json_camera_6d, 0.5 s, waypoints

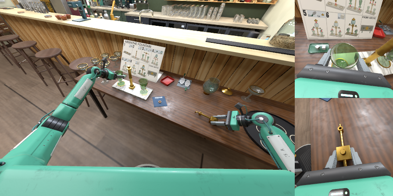R 429 143 633, -58 17 79, 58 -60 56, 40. L -228 -192 812, 59 -12 80, 73 50 -46, 69. Base. Camera 588, 0 -67 -74
{"right": {"position": [0.429, 0.143, 0.633], "rotation": [-0.570, -0.783, -0.250, 0.578, -0.598, 0.556], "gripper": 0.040}, "left": {"position": [-0.228, -0.192, 0.812], "rotation": [0.347, -0.856, -0.383, 0.732, 0.502, -0.461], "gripper": 0.069}, "base": [0.000, 0.000, 0.000]}

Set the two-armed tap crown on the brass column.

{"right": {"position": [0.429, 0.143, 0.633], "rotation": [-0.570, -0.783, -0.250, 0.578, -0.598, 0.555], "gripper": 0.001}, "left": {"position": [-0.228, -0.190, 0.815], "rotation": [0.345, -0.856, -0.384, 0.732, 0.502, -0.462], "gripper": 0.059}, "base": [0.000, 0.000, 0.000]}
